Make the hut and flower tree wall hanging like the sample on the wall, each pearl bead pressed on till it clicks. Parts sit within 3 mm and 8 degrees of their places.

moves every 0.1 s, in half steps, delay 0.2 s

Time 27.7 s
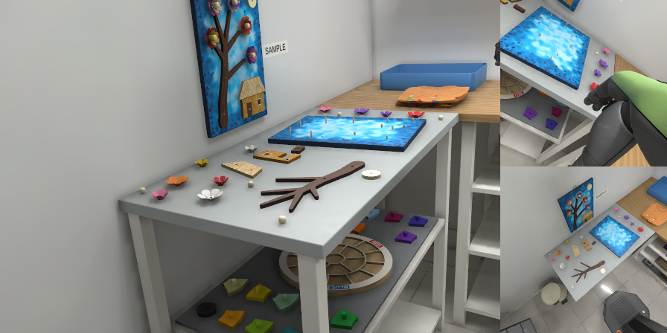C519 R667554548500600500423500564096t515488623i521606624m504606625r487607622e729450513

hold
Rm500498500
Ri498500500m500481499r500489501
Ri496500500m500456485r500458494
Ri495500500m502445462r502437467
Rm502459456r503449447
Ri498500500m502482469r502477457
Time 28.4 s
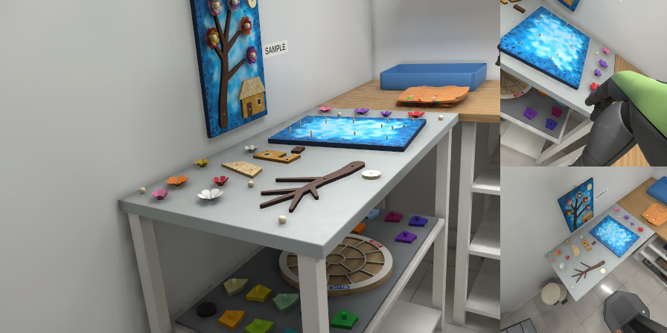C519 R667554548500600500423500564086t515488623i518605624m504572617r487577620e729450513

Rr501496479
Rm500499494r500499493
Rm500500495r500500495
Rr500501496 B504500500
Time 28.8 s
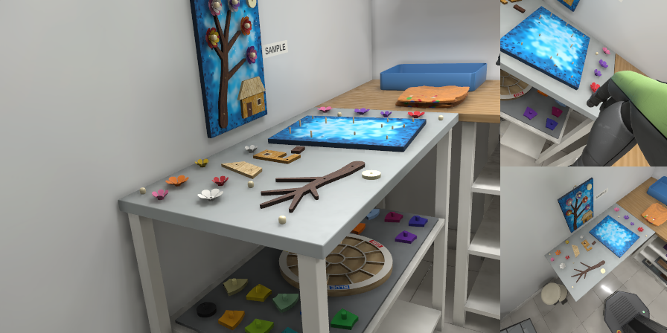C519 R667554548500600500423500564071t515488623i516605624m506544579r490539571e729450513

B516500500
B531500500
B545500500
B554500500
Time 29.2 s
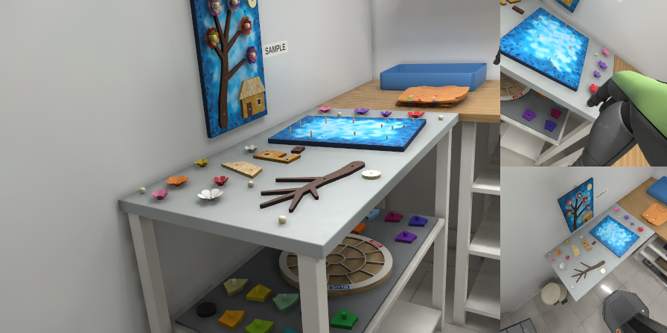C519 R666554549500600500423500564072t515488623i516605624m506544574r490540566e727450515

B558500500
B558500499
B552500499
B543500499
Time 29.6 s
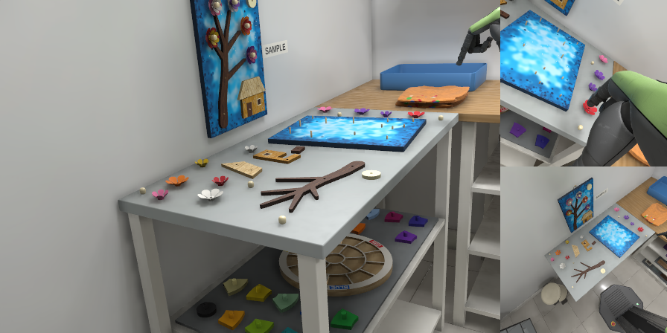C519 R645554566500600500423500564072t515488623i516605624m506544574r490540566e710450529

B529500500
B514500500
B503500502
B499500507
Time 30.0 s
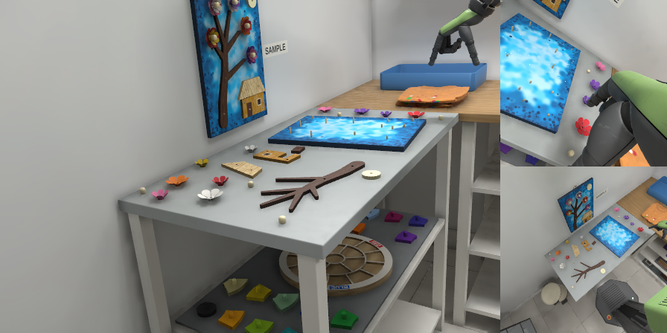C519 R633554576500600500423500564072t515488623i516605624m506544574r490540566e696450541

B499500514
B500500521
B500500527
R496500502 B500500533
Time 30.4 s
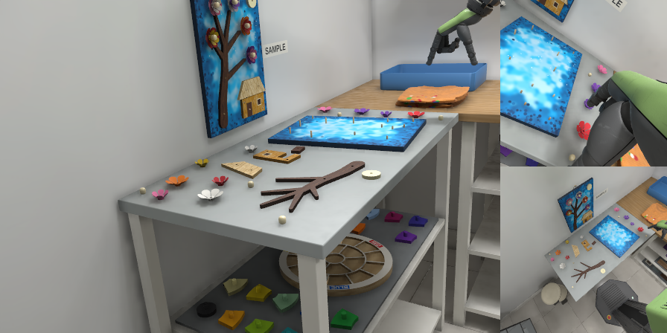C519 R631554576500600500422500562072t515488623i516605624m506544574r490540566e694450542

R498498499 B500500538
B500500544
B500500549
B500500554
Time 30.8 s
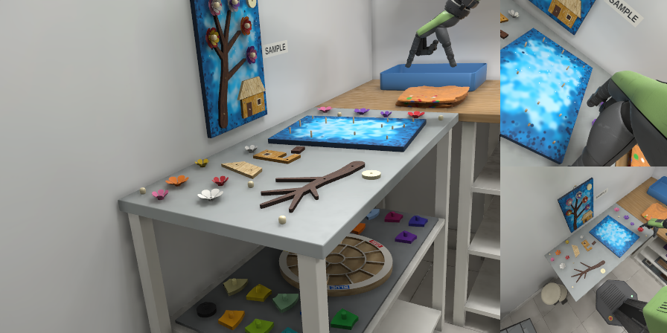C519 R616554577500600500416500554072t515488623i516605624m506544574r490540566e684450549

B500500559
B500500563
B500500568
B500500571
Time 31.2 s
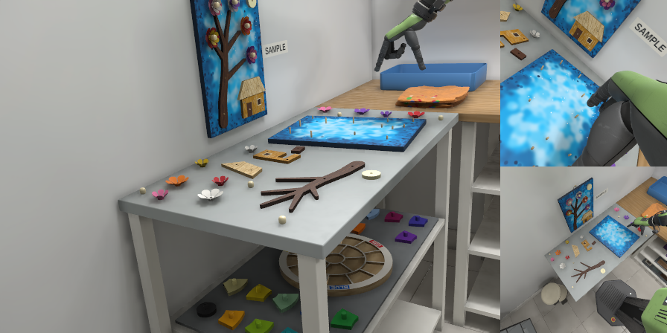C519 R597554575500600500409500541072t515488623i516605624m506544574r490540566e666450557

R499498498 B500500575
B500500577
B500500580
B500500583
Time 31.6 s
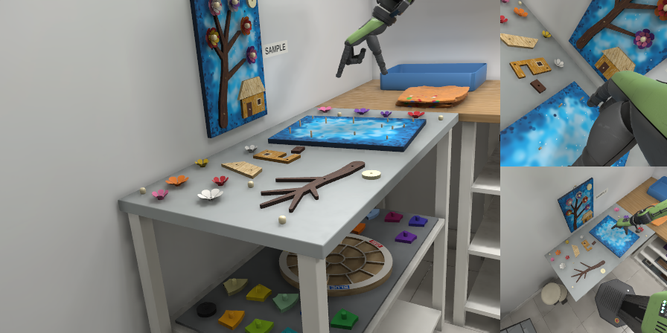C519 R565554565500600500402500519072t515488623i516605624m506544574r490540566e640450564

B500500585
R499500498 B500500586
B500500587
B500500588
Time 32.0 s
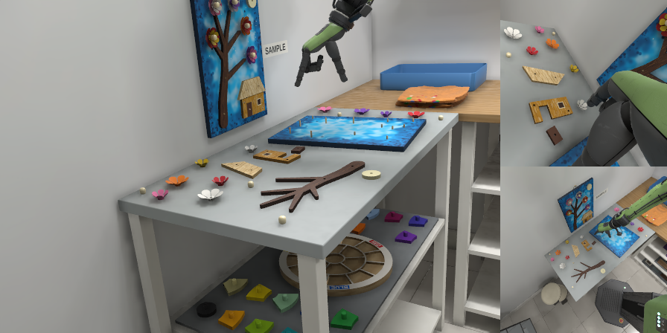C519 R536554547500600500400500494072t515488623i516605624m506544574r490540566e609449564

B500500588
B500500587
B500500587
B500500585
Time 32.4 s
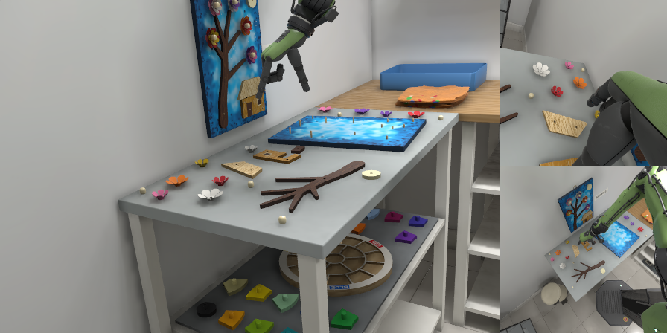C519 R514554525500600500404500472072t515488623i516605624m506544574r490540566e578450557

B500500583
B500500581
B500500579
B500500575
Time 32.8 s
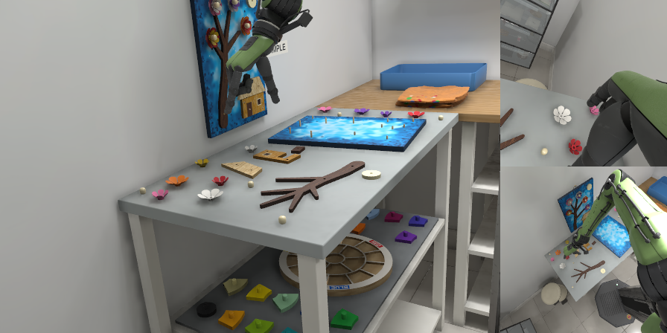C519 R496554495500600500414500449072t515488623i516605624m506544574r490540566e549450542

B500500571
B500500568
B500500563
B500500559
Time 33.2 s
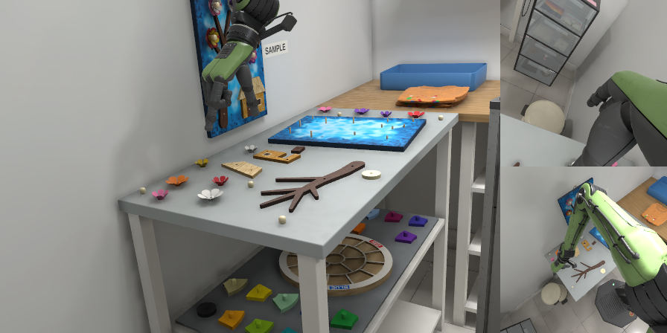C519 R486554462500600500430500429072t515488623i516605624m506544574r490540566e528450523

B500500554
R502500501 B500500549
B500500543
B500500538
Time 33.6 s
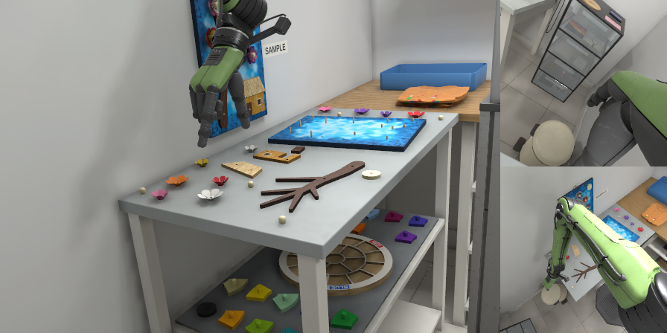C519 R484554441500600500441500419072t515488623i516605624m506544574r490540566e515450505

B500500533
R499500501 B500500527
B500500520
B500500513
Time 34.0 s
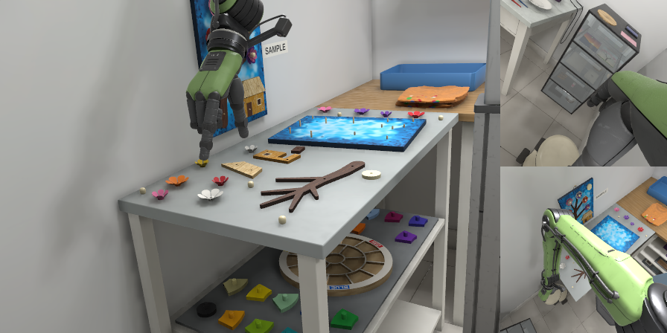C519 R485554424500600500452500412072t515488623i516605624m506544574r490540566e508450492

R501500501 B500500507
hold
hold
hold
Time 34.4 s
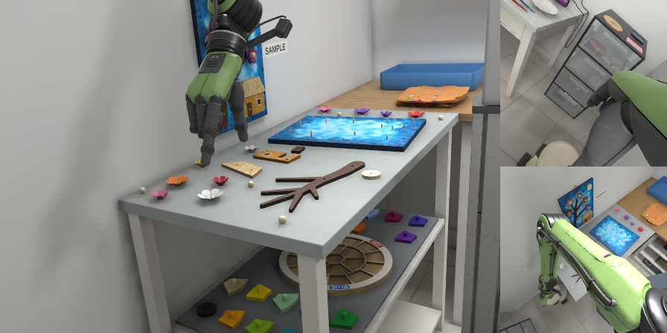C519 R485554419500600500455500411072t515488623i516605624m506544574r490540566e505450487

R501522531501492502500t500507502i500493502
R504544563503486503500t500512501i500489501
R508554583504484505500t500511501i500489501
R511550586504484505500t500510499i500488495
R515546585503484503500t500509494i500488488
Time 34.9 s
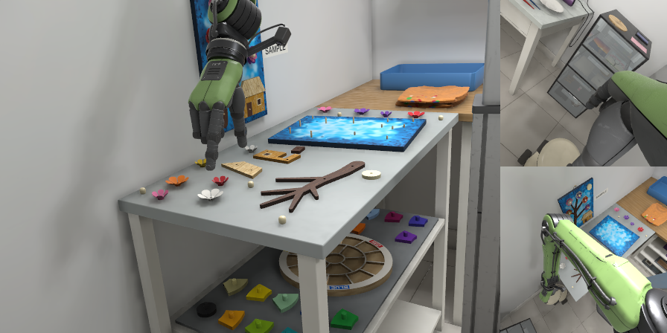C519 R485559425499600501460501408062t515494625i516599626m506544574r490540566e509453491

R520544581501484504500t500511488i501487483
R524542580502484506500t501511484i501490487
R528540584502484506500t501510487i501490494
R534538585502486506500t501513493i501490499
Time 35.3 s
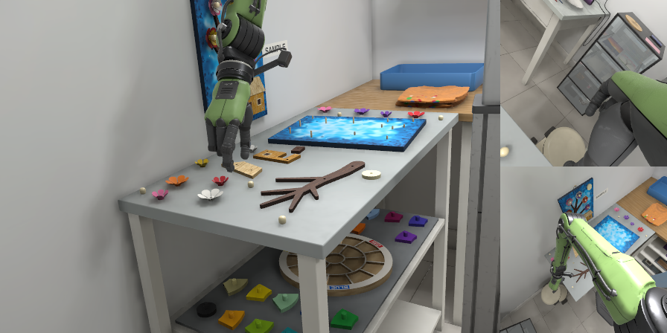C519 R488568441497600502470501405042t515506622i516583617m506544574r490540566e517460499

R536536585501486504500i500495500
R541530581500486506500t501510499i501495500
R544528581501486507500t500500499i501496498
R548526580501486507500t500509496i502486494m500500498r500500498
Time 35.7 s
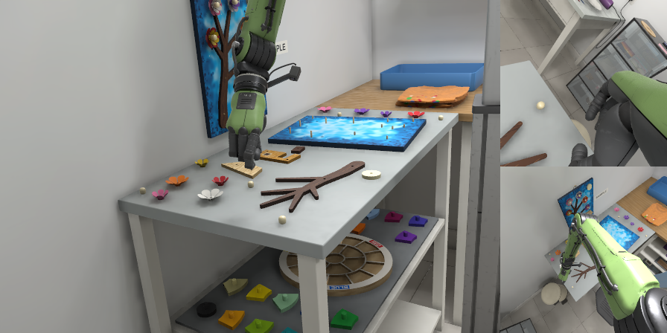C519 R495577461491600503482501402019t517523607i517569608m506544574r490540566e527465505

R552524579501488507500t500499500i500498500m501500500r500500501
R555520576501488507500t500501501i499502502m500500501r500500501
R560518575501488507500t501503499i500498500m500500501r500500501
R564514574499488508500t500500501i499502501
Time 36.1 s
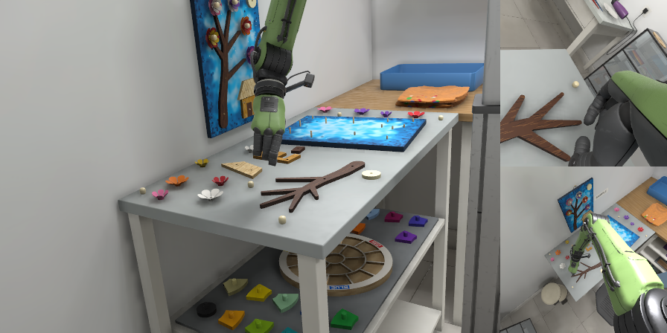C519 R505583479486599502492500400007t517530605i519560605m506544573r490540565e538469510

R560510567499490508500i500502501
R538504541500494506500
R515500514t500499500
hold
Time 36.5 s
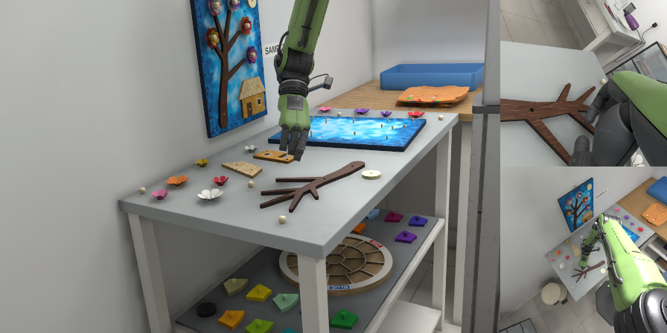C519 R517586494480598500500500400010t517529606i518564607m506543574r490540566e548472514

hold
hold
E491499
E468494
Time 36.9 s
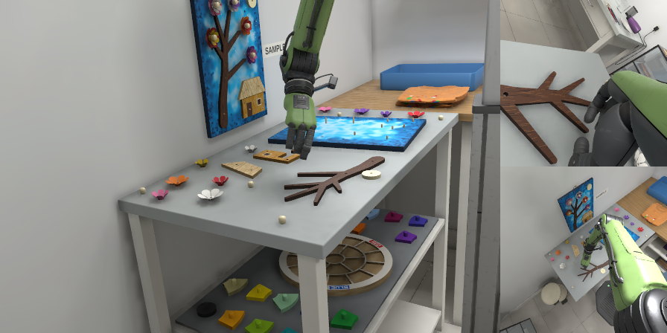C519 R519587496479598499502500400011t517528606i518566608m506543574r490540566e550472514

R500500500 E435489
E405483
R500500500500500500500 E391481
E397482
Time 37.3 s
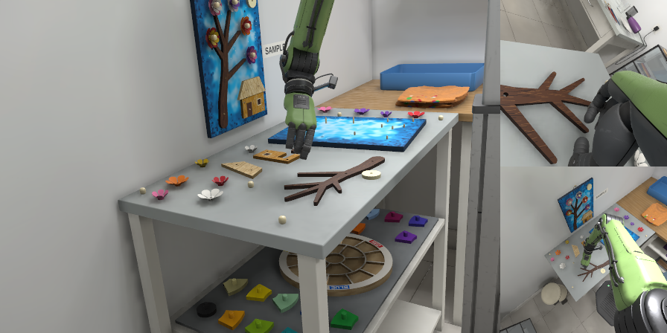C519 R519587496479598499501500400011t517528606i518566608m506543574r490540566e550472514

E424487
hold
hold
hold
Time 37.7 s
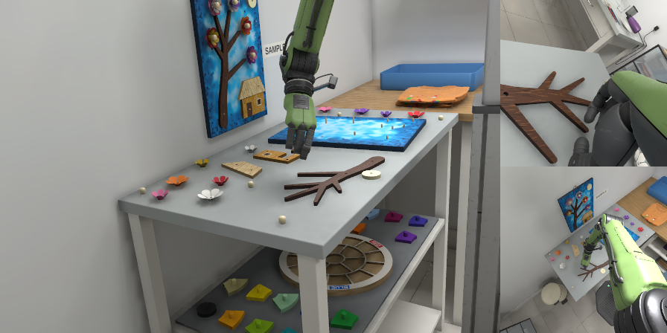C519 R519587496479598499501500400011t517528606i518566608m506543574r490540566e550472514

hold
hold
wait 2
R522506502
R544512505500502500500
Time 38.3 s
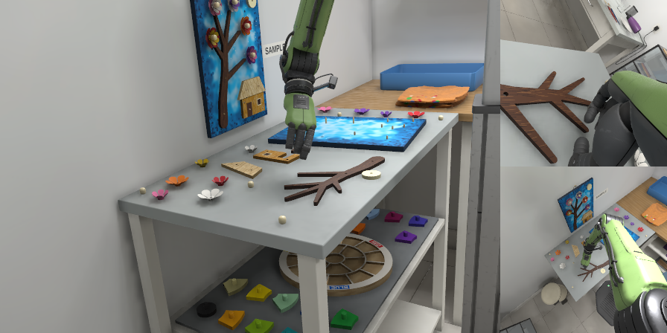C519 R519587496479598499501500400011t517528606i518566608m506543574r490540566e550472514

R556514508500504500500
R554514506
R534508503
hold
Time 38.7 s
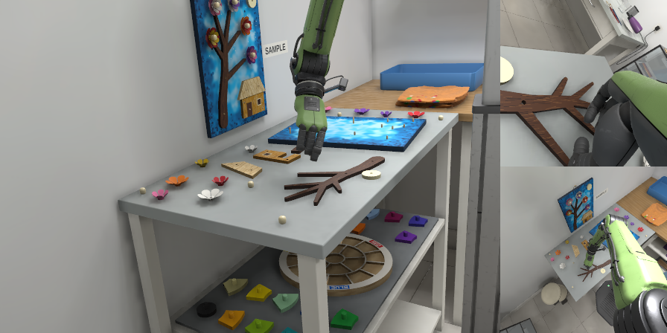C519 R526589497479598500500500400011t517528606i518566608m506543574r490540566e555473515

hold
hold
hold
hold
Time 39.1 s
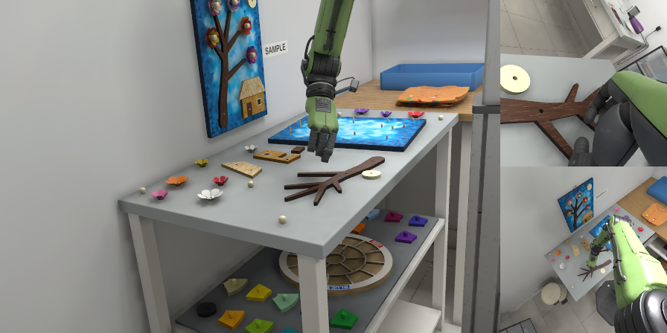C519 R531590497479598500499500400011t517528606i518566608m506543574r490540566e558474515

B500500499
B500500494
B500500491
hold
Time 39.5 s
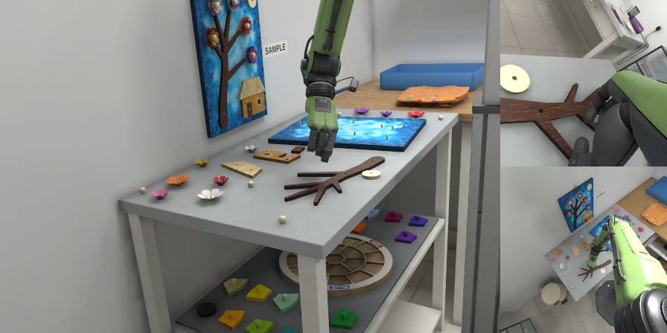C519 R531590497479598500500500400011t517528606i518566608m506543574r490540566e558474515

hold
hold
R500504500500502500500
R500522500500512500500
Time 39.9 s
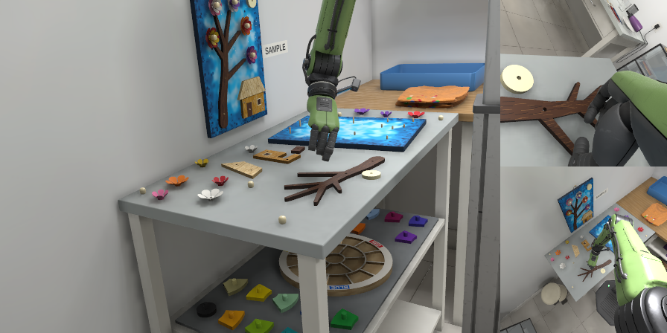C519 R532590499479598500498500400011t517528606i518566608m506543574r490540566e559474517

R500542500500520500500
R502544499500522500500
R502536499500516500500
R500524498502512500500
